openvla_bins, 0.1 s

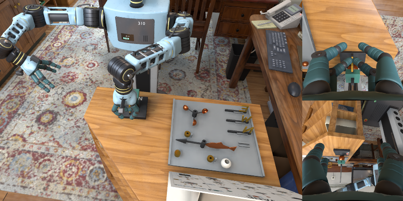R -453 -104 972, 64 47 61, -8 -75 66, 112, tips 19 -66 131, 19 66 131, -19 66 131, -19 -66 131. L -93 48 827, 0 65 76, -100 -5 4, 22, tips 18 19 131, 19 -19 131, -19 -7 130, -19 7 130. Base. Camera 1584, 1 -66 -75

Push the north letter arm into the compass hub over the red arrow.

128 128 128 128 128 128 255 128 128 128 128 128 128 128 128 128 128 128 128 141 136 123 128 122 121 41 128 128 128 128 128 128 128 128 128 128 128 128 128 128 128
